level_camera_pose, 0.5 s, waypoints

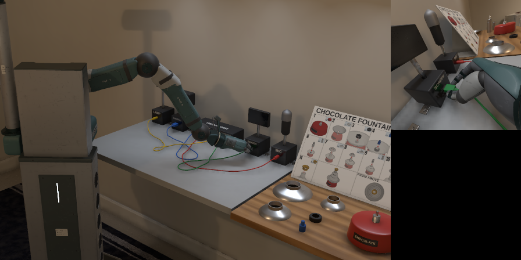R 236 906 2070, 56 55 62, 74 -1 -67, 9, tips 15 26 124, 16 56 125, 6 45 63. Base. Camera 946, 0 37 93, 100 -1 0
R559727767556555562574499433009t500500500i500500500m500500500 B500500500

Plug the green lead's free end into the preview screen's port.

R560727769556555562575499434000t504529491i505473487
